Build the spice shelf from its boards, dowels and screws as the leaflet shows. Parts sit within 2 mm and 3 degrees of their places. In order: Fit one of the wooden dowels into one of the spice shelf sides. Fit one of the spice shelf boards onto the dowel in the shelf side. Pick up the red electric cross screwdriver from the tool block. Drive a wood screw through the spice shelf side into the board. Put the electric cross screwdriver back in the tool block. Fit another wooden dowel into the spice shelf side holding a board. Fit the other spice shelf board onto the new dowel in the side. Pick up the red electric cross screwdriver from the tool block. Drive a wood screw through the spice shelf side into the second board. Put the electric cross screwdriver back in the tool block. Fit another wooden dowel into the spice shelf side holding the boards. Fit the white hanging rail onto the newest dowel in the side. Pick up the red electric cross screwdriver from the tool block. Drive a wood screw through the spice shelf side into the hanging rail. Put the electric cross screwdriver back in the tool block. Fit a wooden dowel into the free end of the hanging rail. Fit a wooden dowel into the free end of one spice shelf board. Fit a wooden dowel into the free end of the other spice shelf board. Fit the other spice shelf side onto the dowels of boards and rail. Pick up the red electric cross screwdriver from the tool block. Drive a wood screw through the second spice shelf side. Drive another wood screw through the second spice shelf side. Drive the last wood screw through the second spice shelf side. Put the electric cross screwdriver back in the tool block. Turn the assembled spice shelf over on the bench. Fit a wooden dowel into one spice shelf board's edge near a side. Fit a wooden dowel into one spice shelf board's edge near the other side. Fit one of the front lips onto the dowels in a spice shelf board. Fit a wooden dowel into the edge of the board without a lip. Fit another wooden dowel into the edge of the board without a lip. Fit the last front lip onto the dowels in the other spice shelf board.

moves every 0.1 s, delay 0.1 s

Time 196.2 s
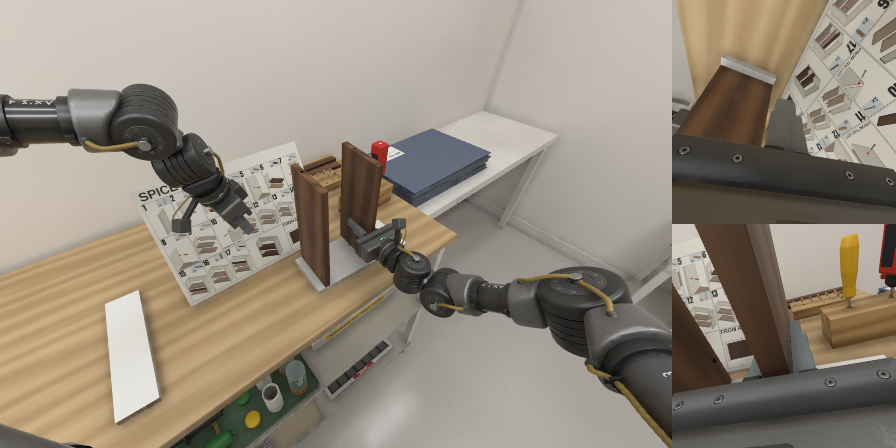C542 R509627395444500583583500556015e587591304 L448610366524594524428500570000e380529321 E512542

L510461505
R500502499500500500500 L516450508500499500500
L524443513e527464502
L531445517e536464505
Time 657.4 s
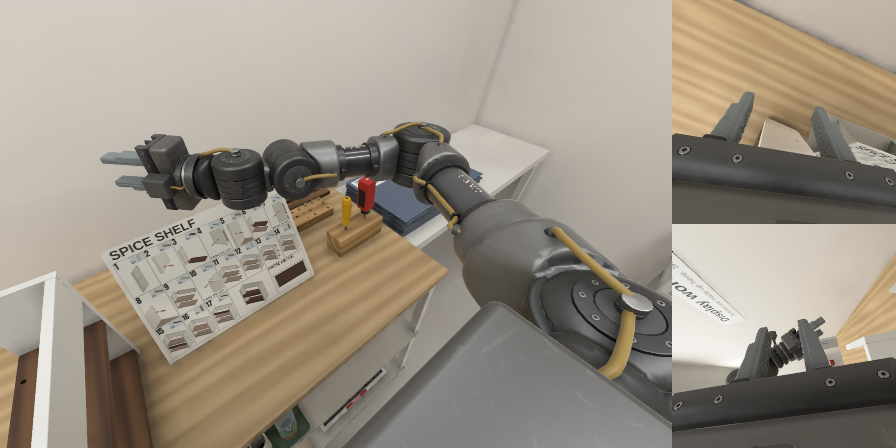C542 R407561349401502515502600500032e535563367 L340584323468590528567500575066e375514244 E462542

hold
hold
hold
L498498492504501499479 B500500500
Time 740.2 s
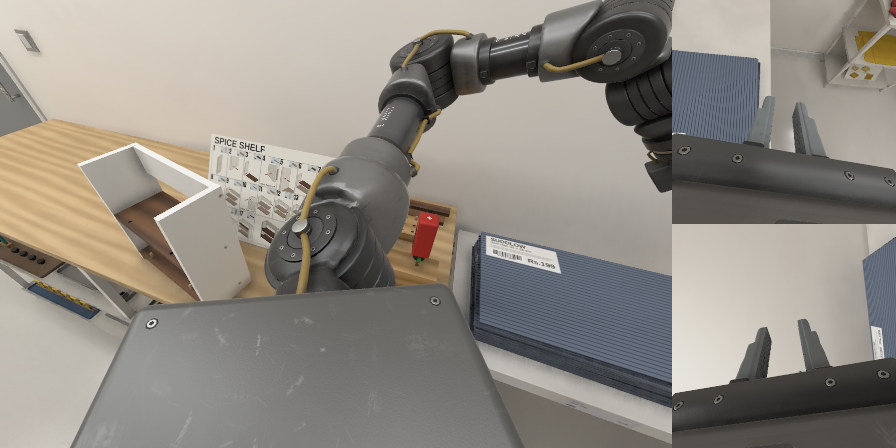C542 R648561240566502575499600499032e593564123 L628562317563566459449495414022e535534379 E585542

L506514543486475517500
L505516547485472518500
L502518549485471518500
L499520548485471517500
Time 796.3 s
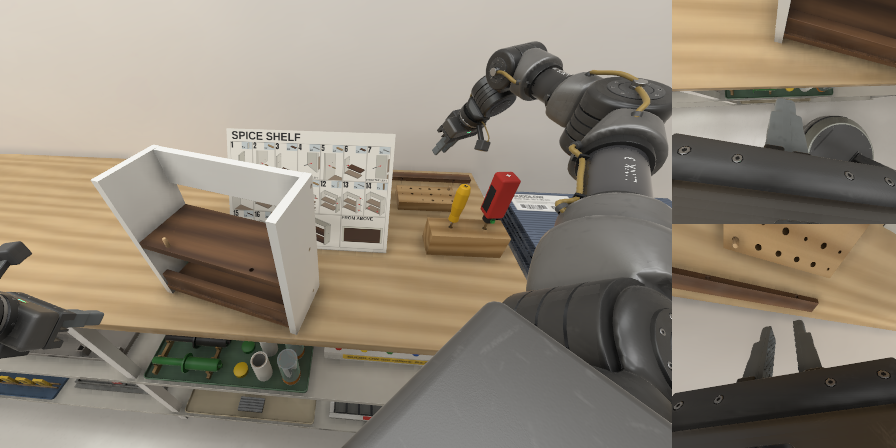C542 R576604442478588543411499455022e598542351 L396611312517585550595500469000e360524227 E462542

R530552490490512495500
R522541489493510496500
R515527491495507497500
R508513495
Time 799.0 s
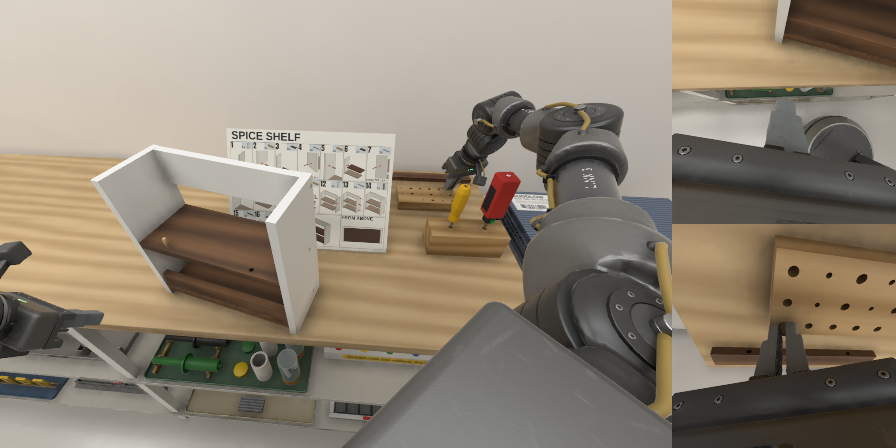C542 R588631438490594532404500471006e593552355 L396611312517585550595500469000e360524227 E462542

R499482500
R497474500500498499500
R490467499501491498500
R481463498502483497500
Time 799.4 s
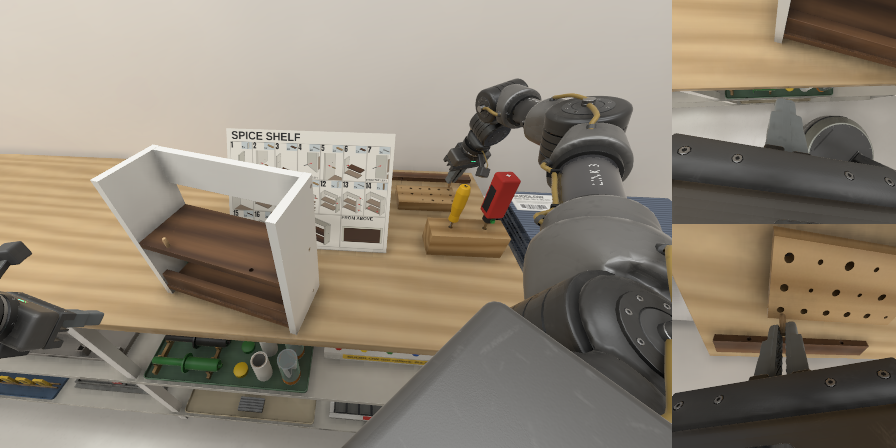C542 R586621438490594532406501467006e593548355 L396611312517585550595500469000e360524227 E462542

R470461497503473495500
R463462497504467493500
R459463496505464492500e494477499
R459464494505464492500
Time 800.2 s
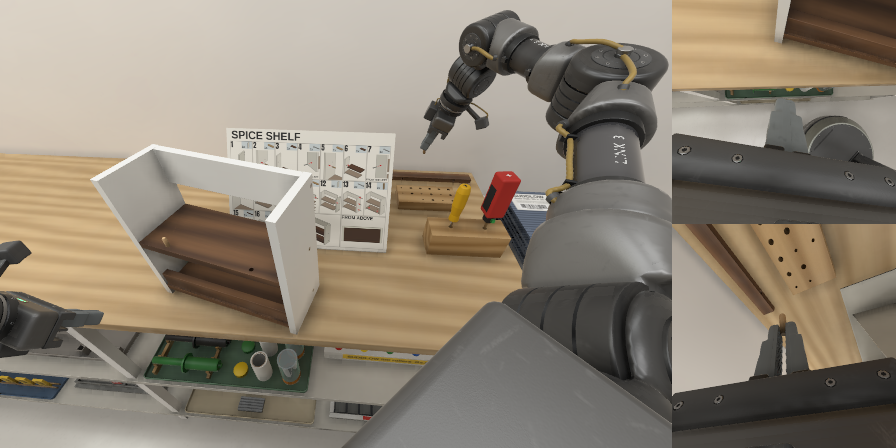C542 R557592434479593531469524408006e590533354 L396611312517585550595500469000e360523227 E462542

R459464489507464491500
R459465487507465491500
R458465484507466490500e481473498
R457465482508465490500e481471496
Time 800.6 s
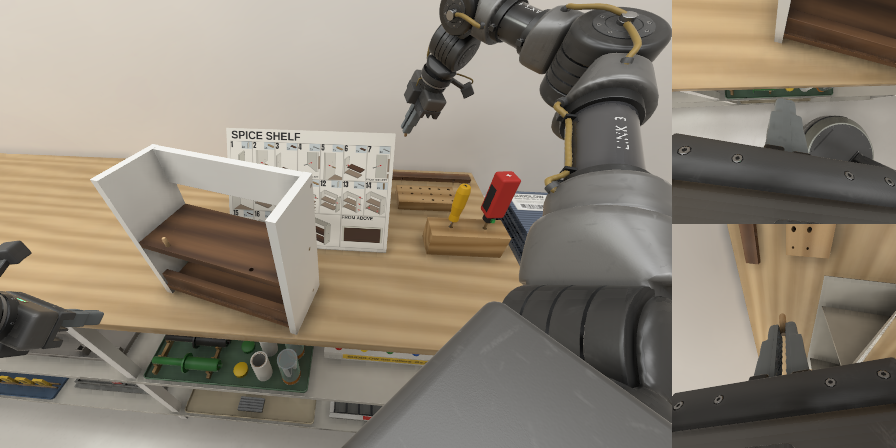C542 R541578429476593529521534408006e583524354 L396611312517585550595500469000e360523227 E462542

R457464480508465490500
R455464478509465489500
R454464476509465488500
R453464473509465488500
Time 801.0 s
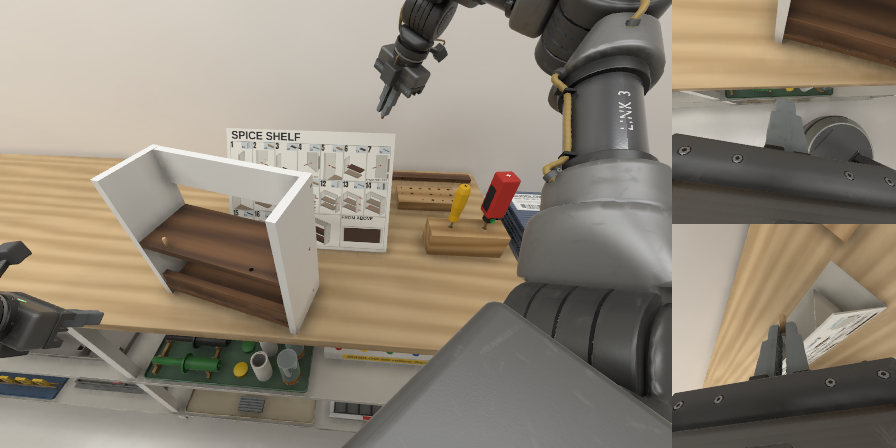C542 R523563421476593529566537435006e575512352 L396611312517585550595500469000e360524227 E462542

R453465471508467488500e470467488
R453468468508469487500e468463482
R454470466508470486500e465463480
R455472463507471486500e464467479
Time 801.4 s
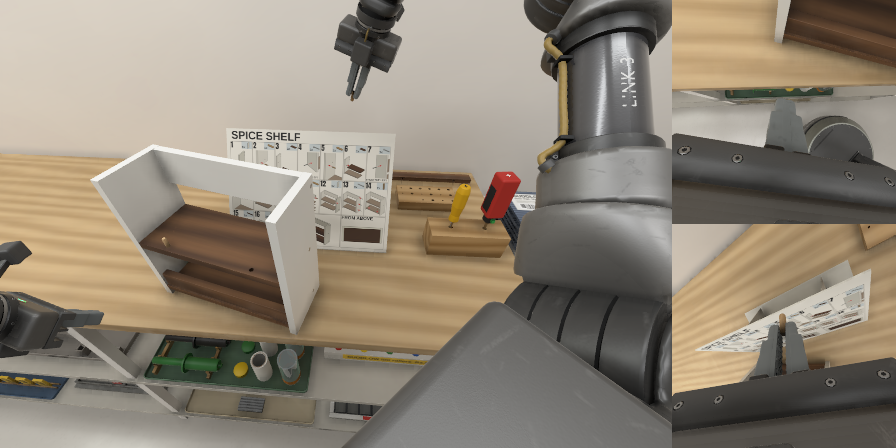C542 R504550409480593530593528477006e563499347 L396611312517585550595500469000e360524227 E462542

R457475461506474486500
R458479459505475486500e460471474
R459483456503476485500e457471469
R460487453502478484500e455475468
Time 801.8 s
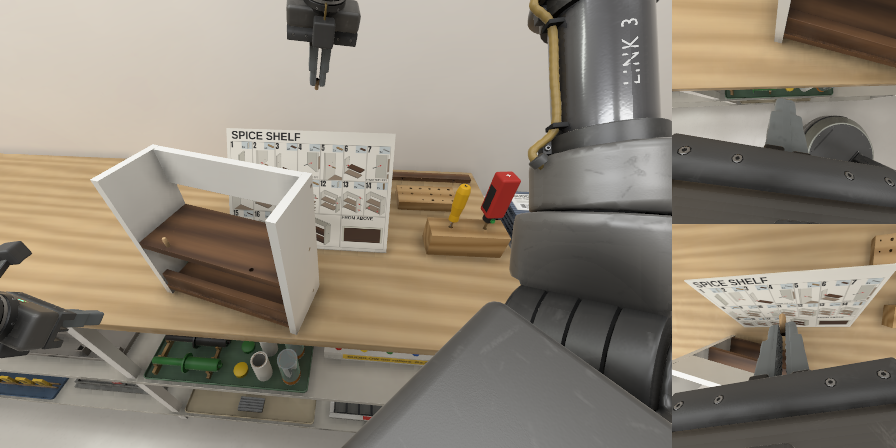C542 R486540393487594531599508515006e548486338 L396611312517585550595500469000e360524226 E462542

R461492450501479484500e454480469
R463499447499480484500e454482464
R467508445496481484500e454487464
R470515443494482483500
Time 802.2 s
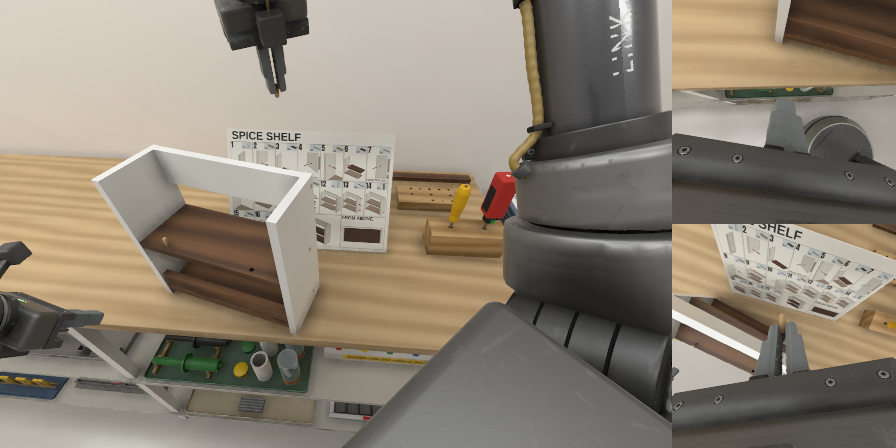C542 R469539369502596529587484546006e525476321 L396611312517585550595500469000e361524227 E462542

R475525444492483484500
R480533448490484485500e464503479
R486541452488484486500e469506487
R491546456486485487500
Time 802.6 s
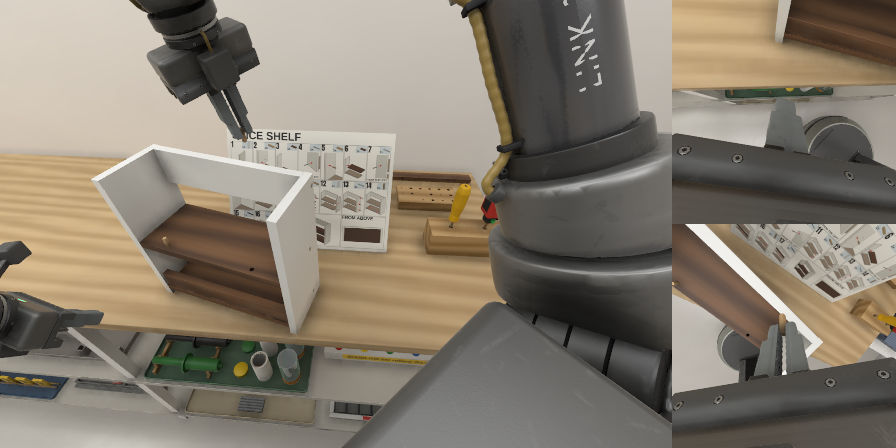C542 R461549350516596521571474565006e513476314 L396611312517585550595500469000e361524227 E462542

R496552461483485489500
R499556467481486491500
R502557472479486494500
R504555477479487496500
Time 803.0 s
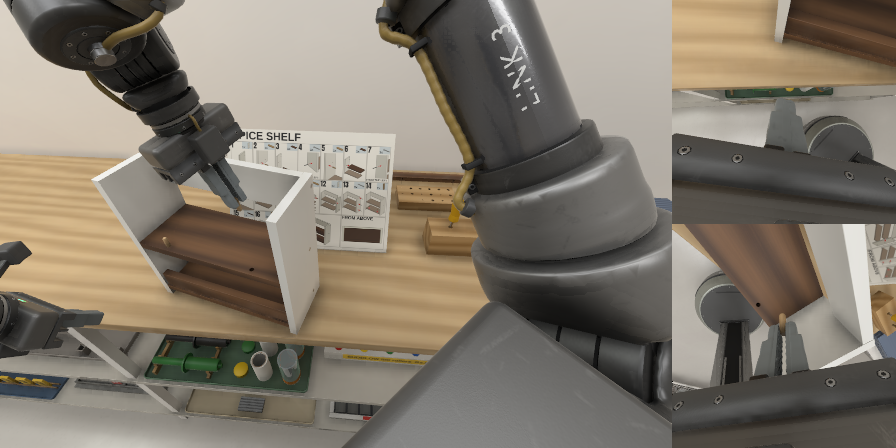C542 R460570334528596503552482583006e502483317 L396611312517585550595500469000e361524227 E462542

R504544483483490498500
R503529489488493500500
R502514494
hold
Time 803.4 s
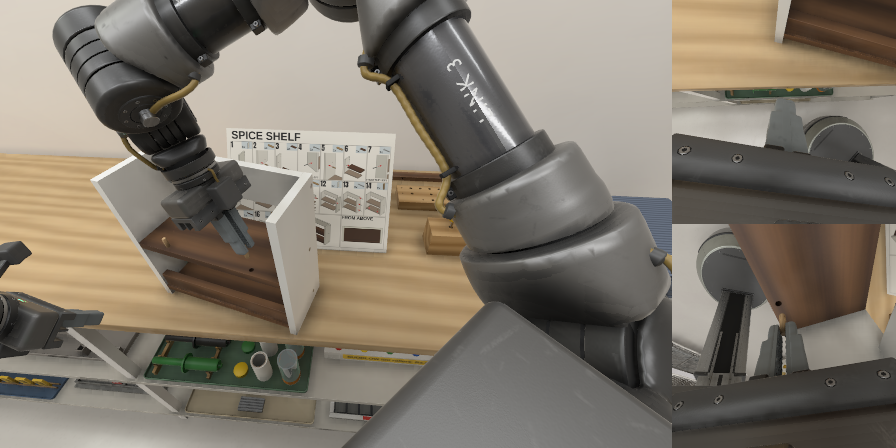C542 R461587328532594486540500592006e500494330 L396611312517585550595500469000e361524226 E462542

R500500500500500500500
hold
R500500500
R501502500
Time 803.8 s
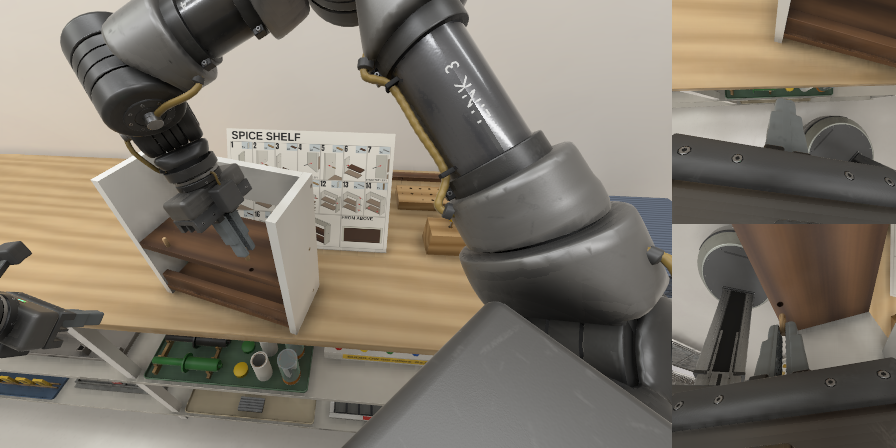C542 R461587328532594486540500592006e500495330 L396611312517585550595500469000e361524227 E462542

R501506499
R501510499
R500512499
R500512500
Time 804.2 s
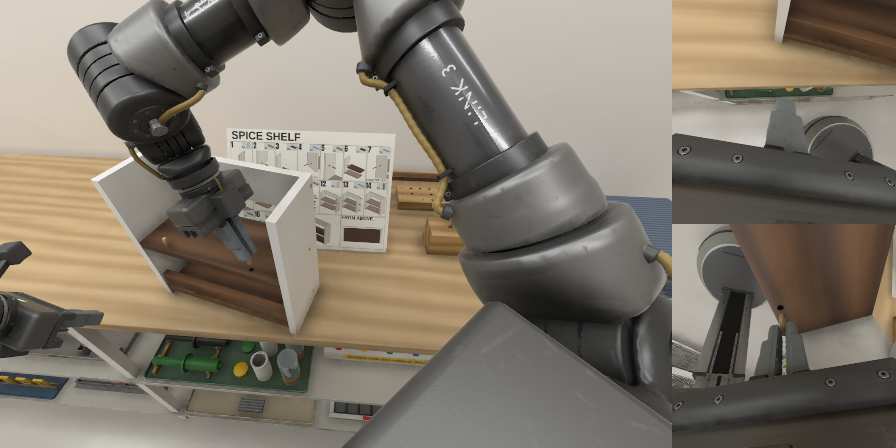C542 R461589328532594486540500592006e499496331 L396611312517585550595500469000e360524227 E462542

R500511500
R500510500
R500509500
R500509500
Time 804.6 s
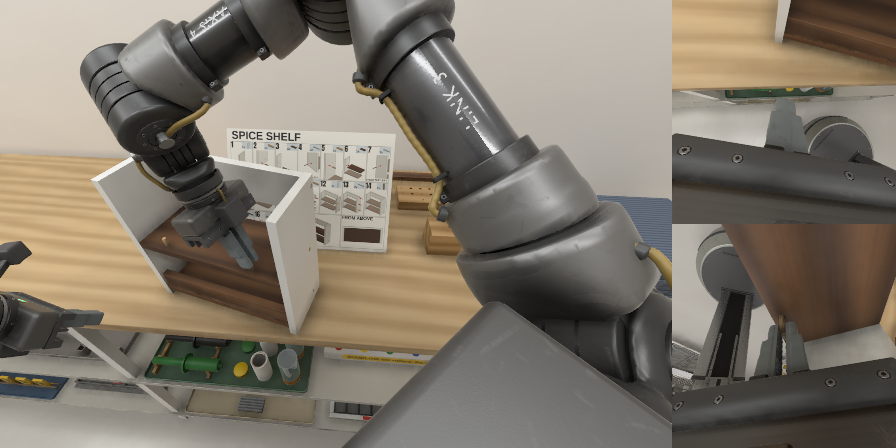C542 R461594328532594486540500592006e498499333 L396611312517585550595500469000e360524227 E462542

R500510500
R500510500
R500509500
R500509500
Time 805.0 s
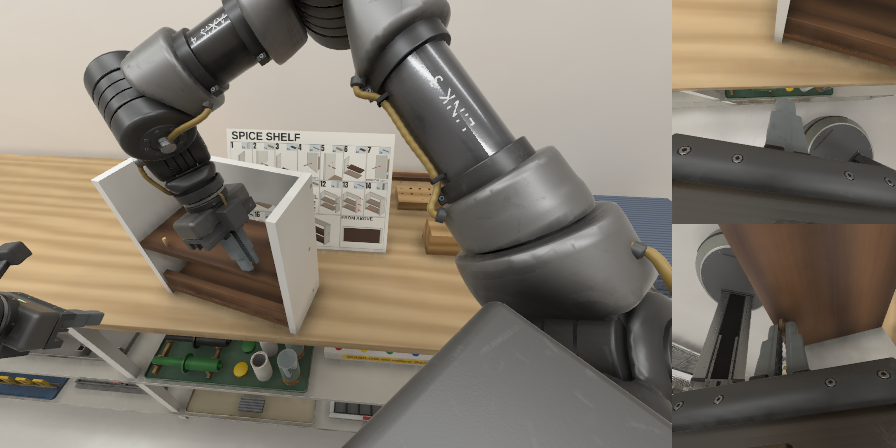C542 R461595328532594486540500592006e498500334 L396611312517585550595500469000e360524227 E462542

hold
hold
R500506500
R500504500
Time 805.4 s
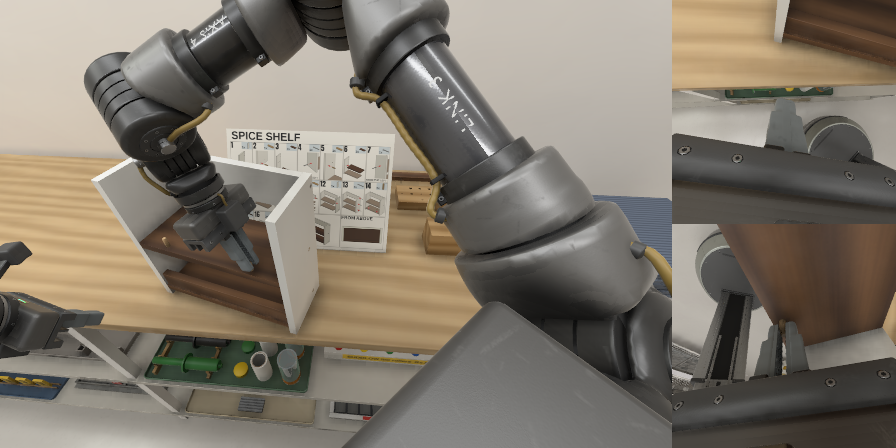C542 R461595328532594486540500592006e497500334 L396611312517585550595500469000e360524227 E462542

R500502500
R500500500499500500516
hold
R500500500
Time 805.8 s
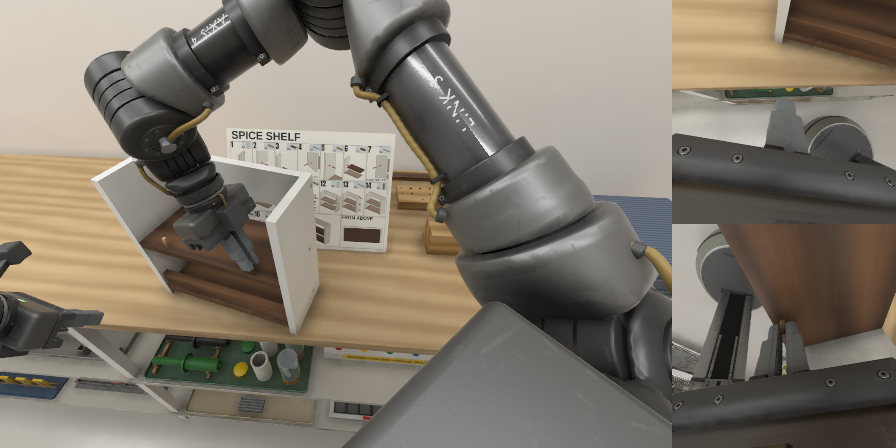C542 R461595328532594486540500592007e498500334 L396611312517585550595500469000e360524227 E462542

hold
R500499500 L499499499
R499496501 L495493496
R498491501 L489486491
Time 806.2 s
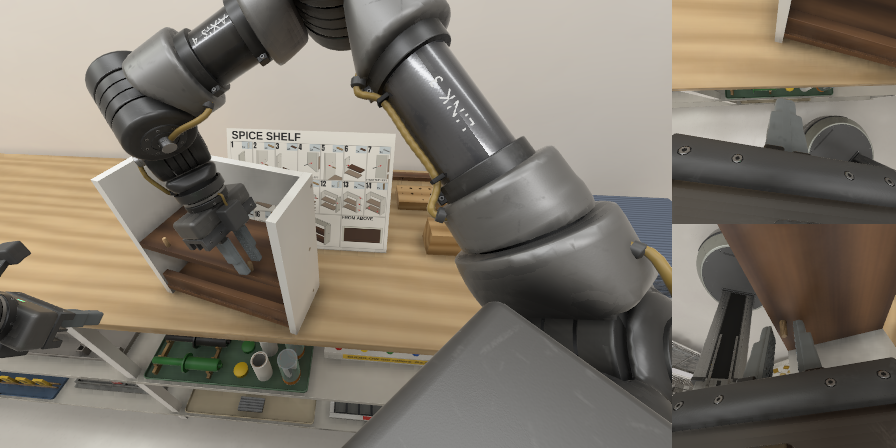C542 R461595328532594486540501592022e498500334 L396611312517585550595500469000e360524226 E462542

R494481501501501500500 L480474484
R491472499501503500500 L472464477
R490461492503509501500 L467457473
R492453483504515501500 L466456472e500480455
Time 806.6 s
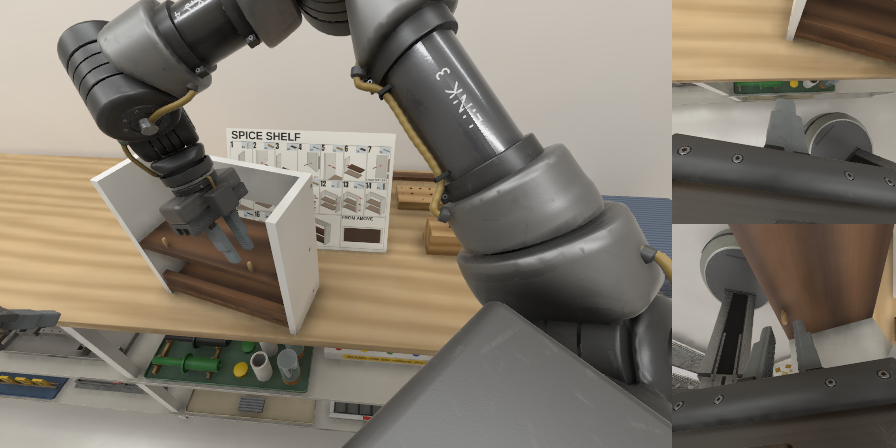C542 R458584327530594486545499589022e499495329 L385597303517585550595500469000e358517211 E462542

R498450470505518501500 L467457473e501484458
R506453459504516500500 L468458474e499493462
R519466453502508500500 L468458474e500496466
R531480454499499500500 L465456474
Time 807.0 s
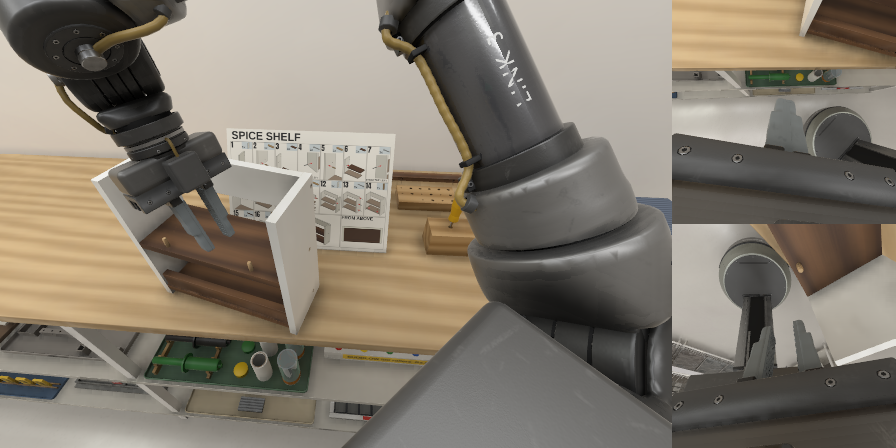C542 R460566312526595485562495578022e506485324 L371580293517585551595500469000e358513195 E462542

R542499465496489499500 L466456474
R546513477495482499500 L469459476
R539518489495482499500 L476468482
R527515497495487499500 L483479488
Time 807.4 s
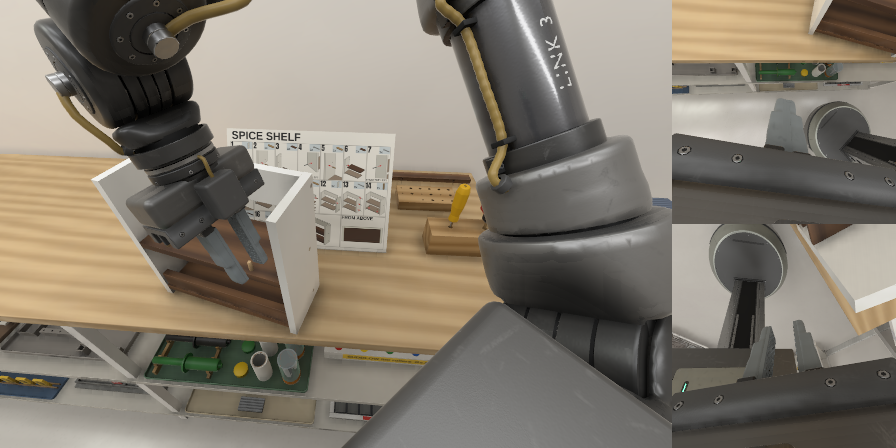C542 R474568302529595487548498588022e515485329 L360565284517585551595500469000e360510186 E462542

R513509500497493499500 L490490494
R505505500
R501501500
hold
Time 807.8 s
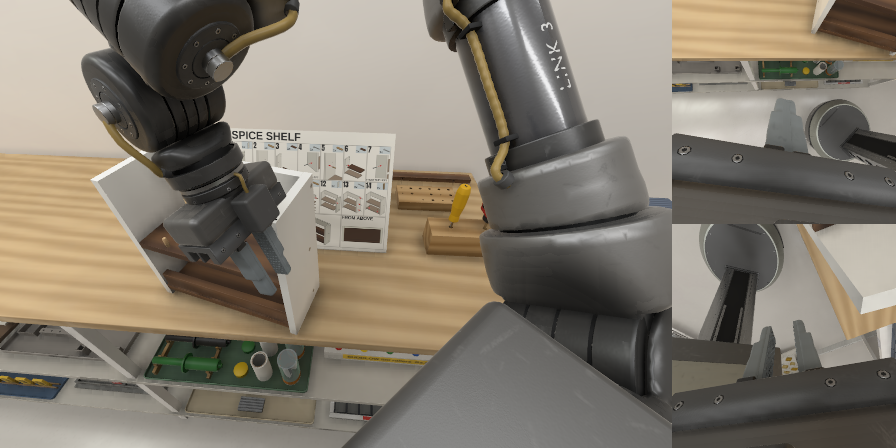C542 R480571301531594486540500592022e518486333 L357561281517585550595500468000e361508184 E462542

hold
hold
hold
R500501500
L500500499
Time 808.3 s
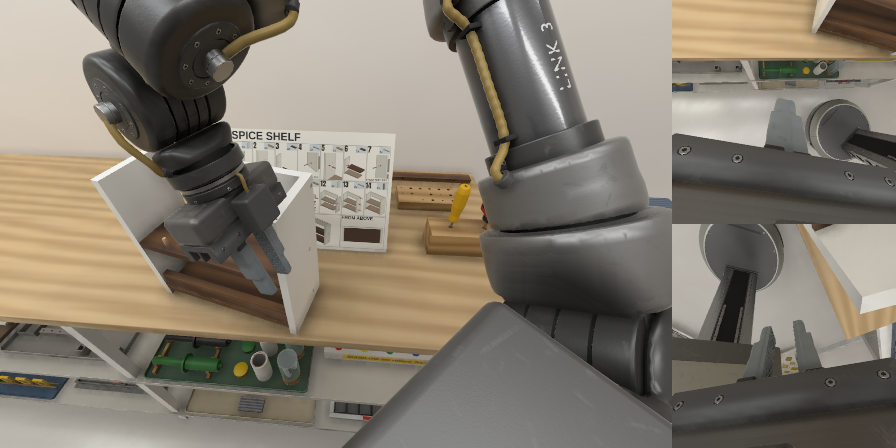C542 R480571302531594486540500592022e518486333 L357561281517585550595500469000e361508184 E462542

hold
hold
hold
R500497501 L500498500
R500491501e500489498 L500491500e501489500
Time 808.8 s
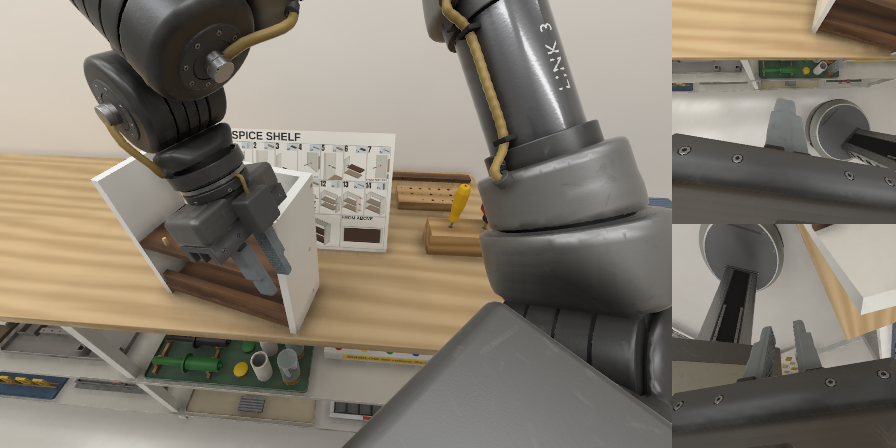C542 R480571302531594486540500592022e518487333 L357561281517585550595500469000e361508184 E462542

R500483500e499481498 L501482500e501480500
R501476499e500475498 L501475500e501475500
R501472499e501475498 L501472500e501475501
R500473500e501475498 L500473500e501476501
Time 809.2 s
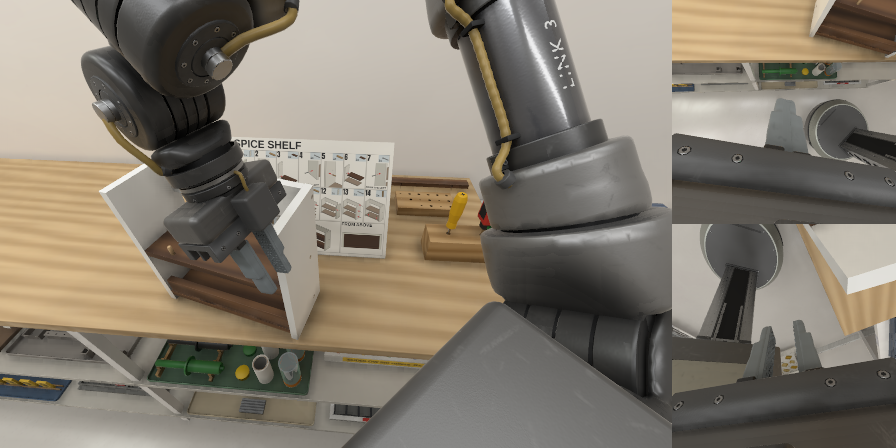C542 R480570302531594486540500592022e519487332 L357560281517585550595500469000e362509184 E462542

R500476501e500477499 L500476500e500477500
R500481501e498480501 L500481500e500479500
R500487500e497483503 L500486500e498482499
Re497491502
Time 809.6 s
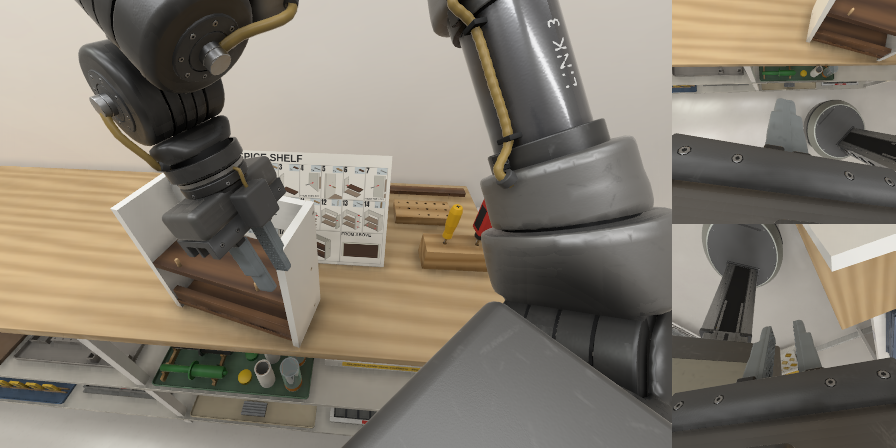C542 R480570302531594486540500592022e519486332 L357560281517585550595500469000e362507184 E462542

R500499500
hold
hold
hold
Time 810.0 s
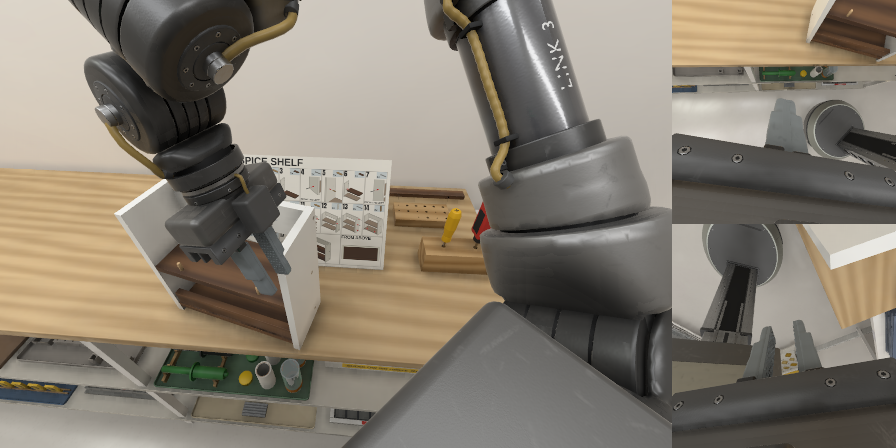C542 R479571302531594486540500592022e518486332 L357561281517585550595500469000e362508184 E462542

hold
B500500498
B500500494
B500500489
L501500501 B500500484
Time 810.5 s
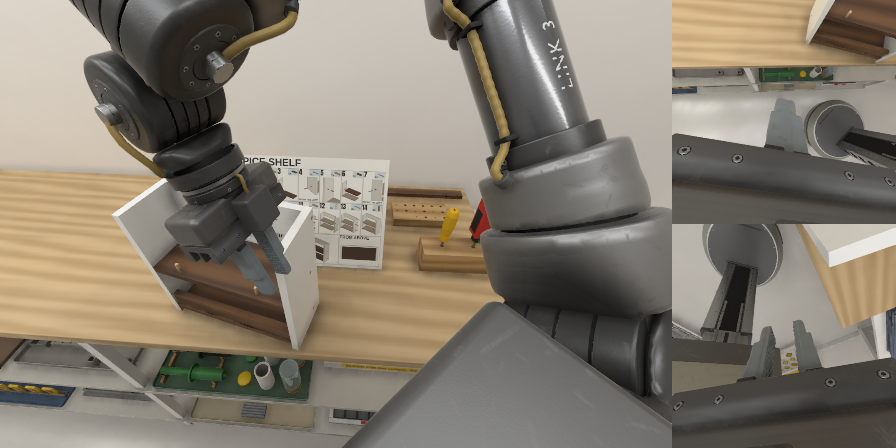C542 R480571302531594486540500592022e519486333 L357561281517585550595500469000e362508184 E462542

B500500479
B500500473
R501500500 L501500501 B500500468
B500500465
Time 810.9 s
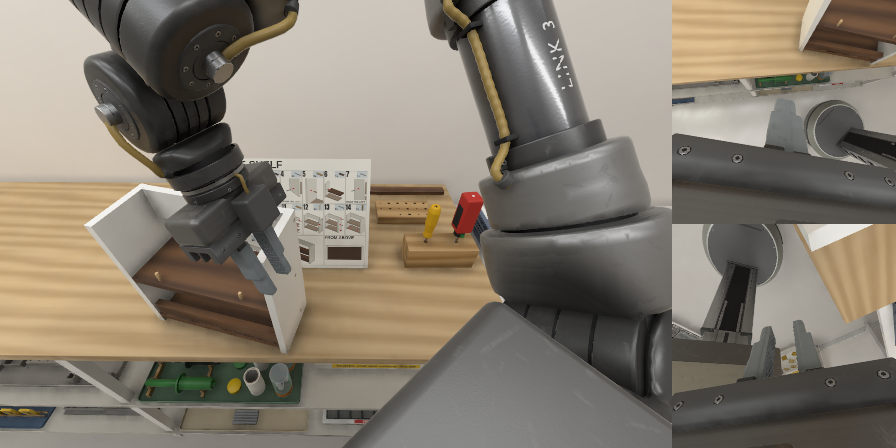C542 R479571302531594486540500592022e517486333 L357561281517585550595500469000e362508182 E462542

R501500500 B500500460
B500500456
L501499501 B500500451
R501500501 B500500448
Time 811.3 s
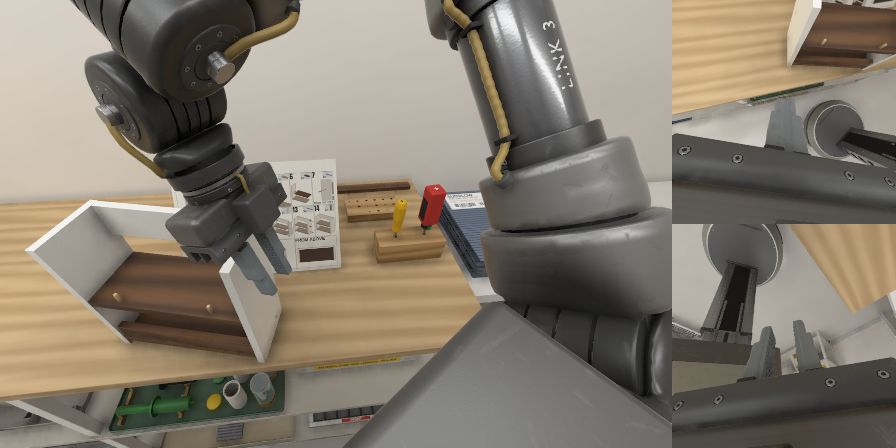C542 R480571302531594486540500592022e519486333 L357561281517585550595500469000e362508184 E462542

B500500443
B500500440
B500500437
B500500433
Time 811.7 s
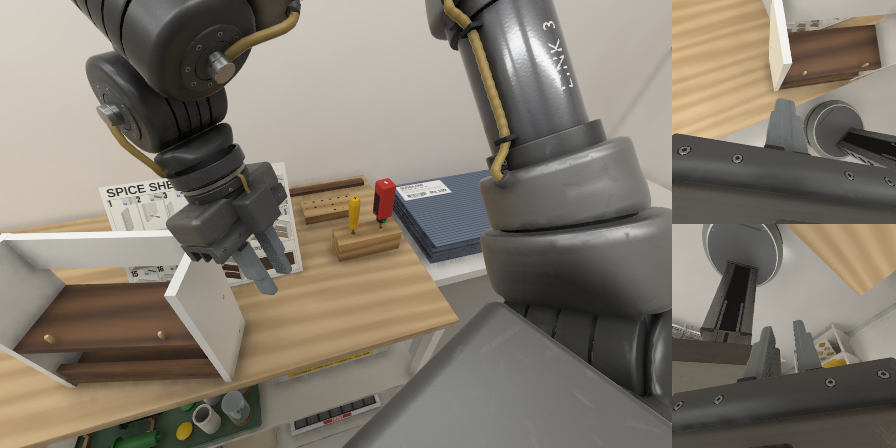C542 R480571302531594486540500592022e519486333 L357561282517585550595500469000e362508184 E462542

B500500430
B500500426
L501500501 B500500425
R502500500 B500500423
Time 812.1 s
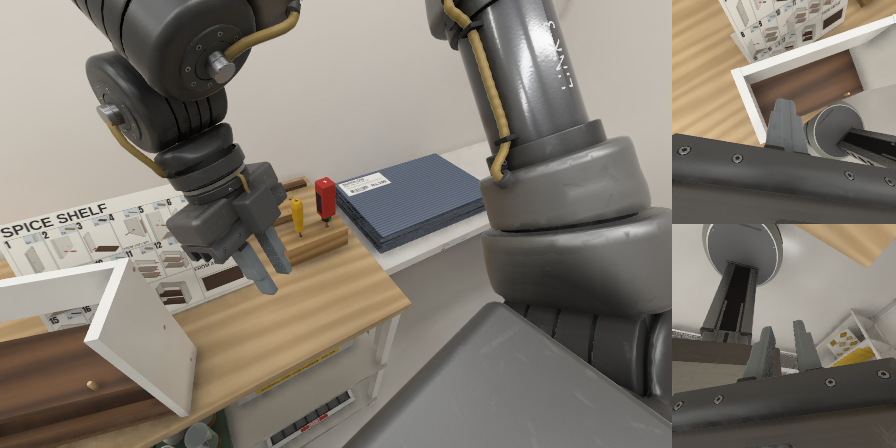C542 R480571302531594486540500592022e516486333 L357561282517585550595500469000e363508180 E462542

B500500420
B500500417
L501499500 B500500416
B500500416
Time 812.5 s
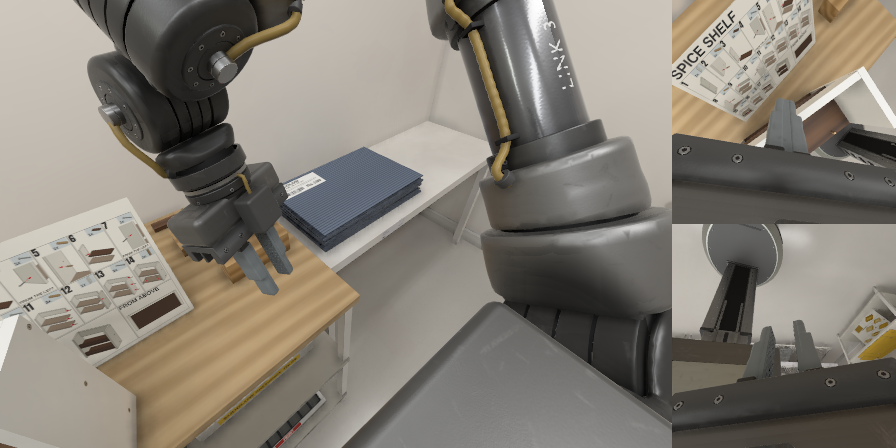C542 R480571302531594486540500592022e515486333 L357561282517585550595500469000e363508180 E462542

B500500414
B500500414
B500500414
B500500413
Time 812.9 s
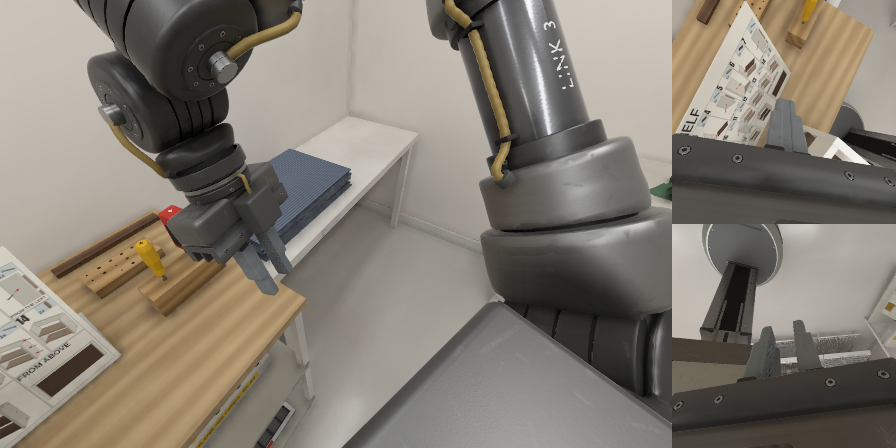C542 R480571302531594486540500592022e515486333 L357561282517585550595500469000e363508180 E462542

B500500413
B500500414
B500500415
B500500416
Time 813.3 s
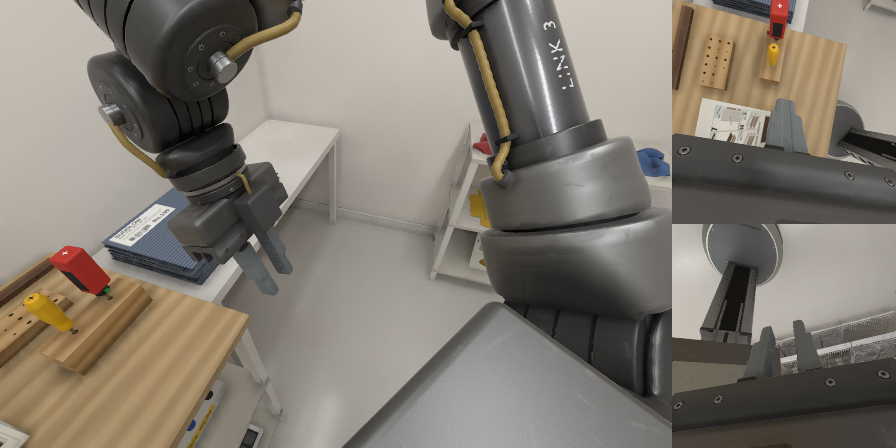C542 R480571302531594486540500592022e515486333 L357561282517585550595500469000e363508180 E462542

B500500417
B500500419
B500500420
B500500423
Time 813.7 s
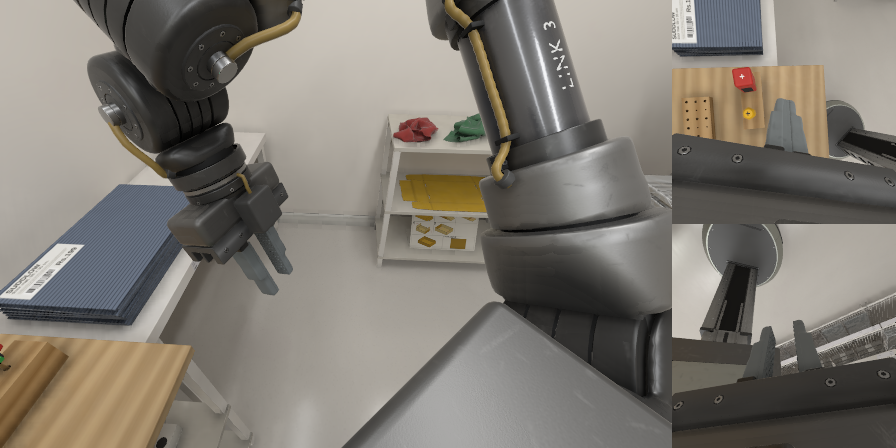C542 R480571302531594486540500592022e516486333 L357561282517585550595500469000e363508180 E462542

B500500426
B500500429
R500499499 B500500431
B500500435
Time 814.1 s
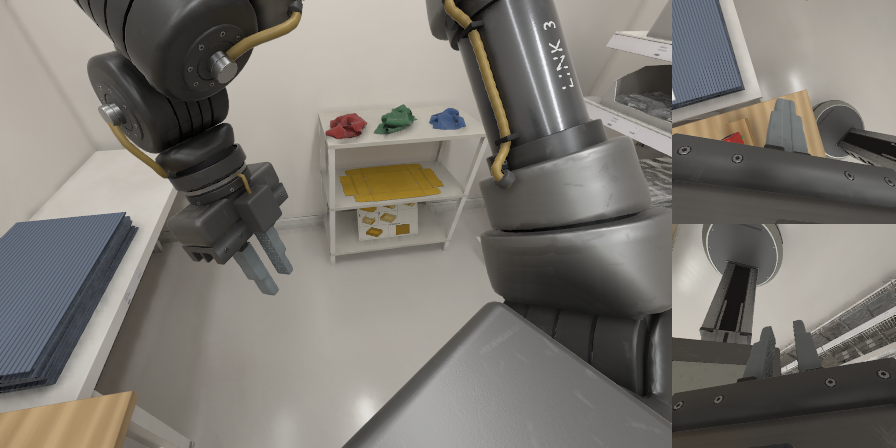C542 R480571302531594486540500592022e516486333 L357561282517585550595500469000e362508181 E462542

B500500437
R500500500 B500500441
L500500499 B500500445
B500500450
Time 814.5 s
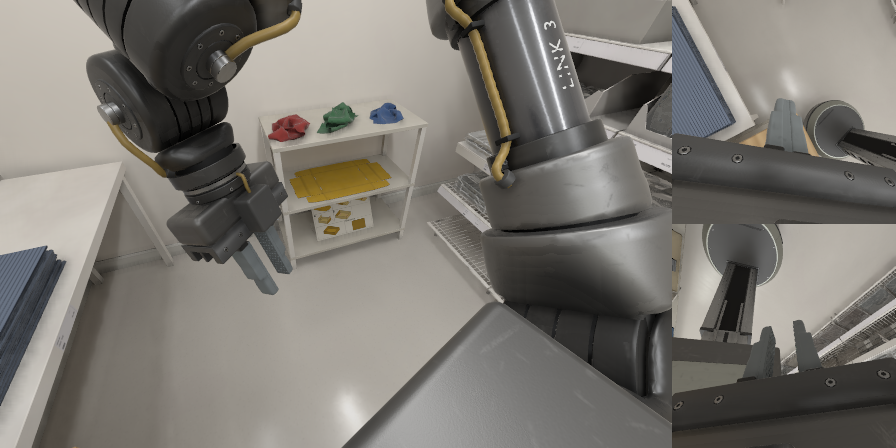C542 R480571302531594486540500592022e516486333 L357561282517585550595500469000e362508182 E462542

B500500454
B500500458
B500500462
L500499499 B500500466
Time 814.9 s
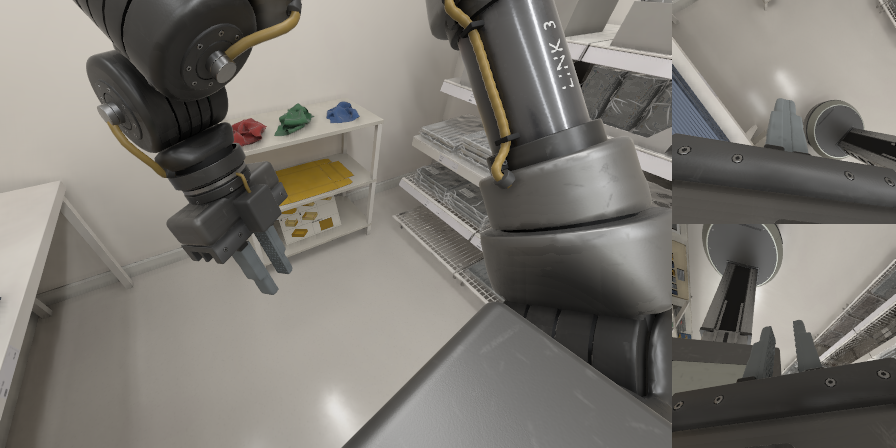C542 R480571302531594486540500592022e519486333 L357561282517585550595500469000e361508184 E462542

B500500472
R499500499 B500500477
B500500482
B500500486
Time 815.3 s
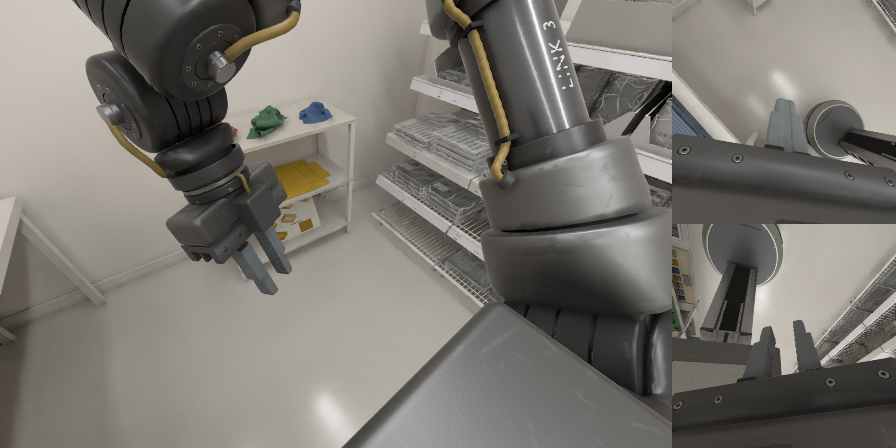C542 R480571302531594486540500592022e518486332 L357561281517585550595500469000e362508183 E462542

L499500499 B500500491
hold
L500500499 B506500505
B518501517
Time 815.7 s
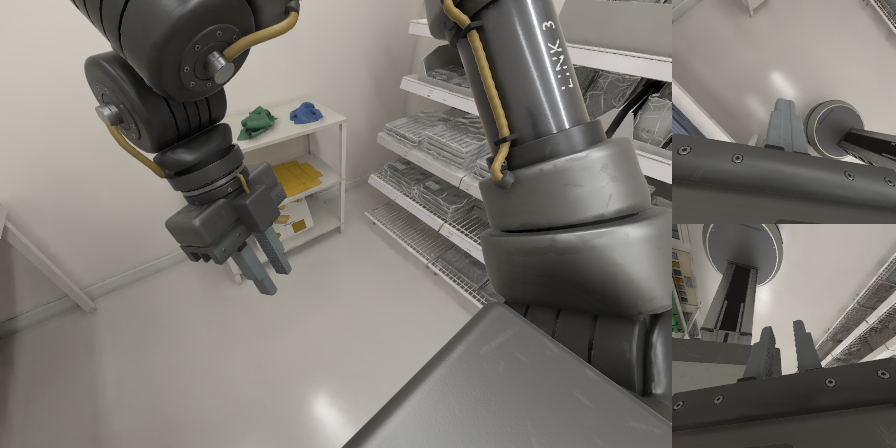C542 R479571302531594486540500592022e518486333 L357560281517585550595500469000e361508185 E462542

B531501529
L494504503 B543502538
R494502504 L494504503 B552502547
B558503554
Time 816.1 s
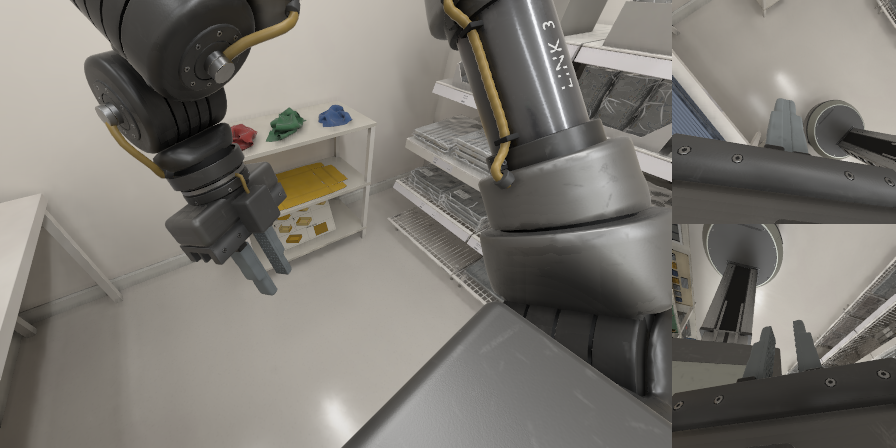C542 R479571302531594486540500592022e518486332 L356561281517585550595500469000e361508184 E462542

B561503556
B561503556
R500499498500499500500 B558503553
R500499499 B552503548
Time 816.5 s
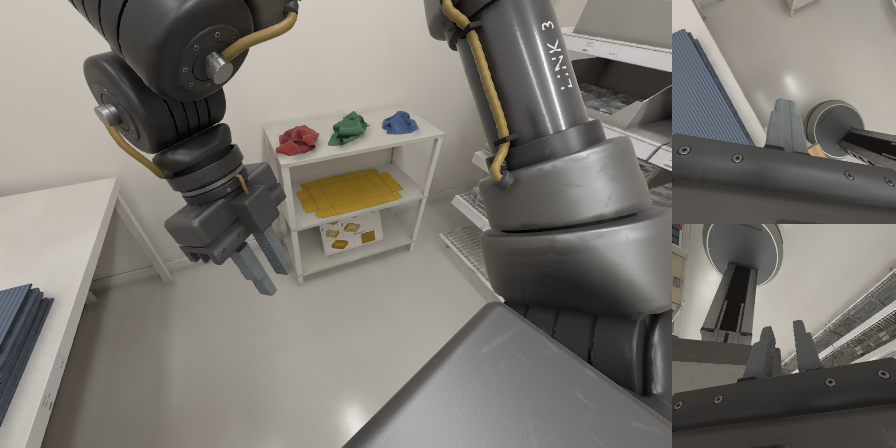C542 R479571302531594486540500592022e523486329 L357561281517585550595500469000e363508184 E462542

B543502538
B532501527
R504499497 B518501516
R506499497 L506497498
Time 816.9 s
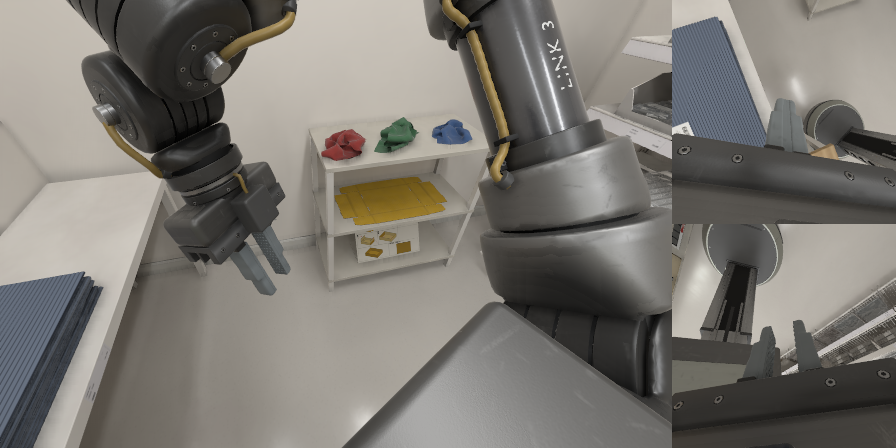C542 R480571301532594486540501592022e520486331 L357561281517585550595499469000e363508183 E462542

hold
hold
R500500500500501500500
hold
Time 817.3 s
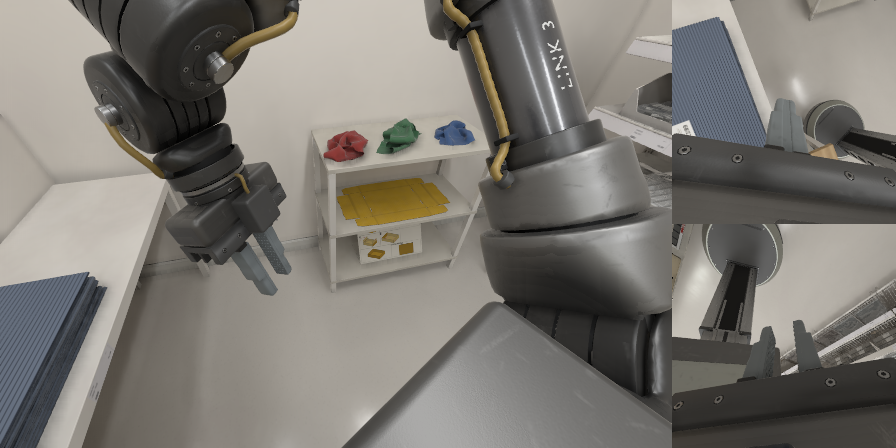C542 R479571302531594486540500592022e517486333 L357560281517585550595500469000e360508185 E462542

hold
hold
hold
hold
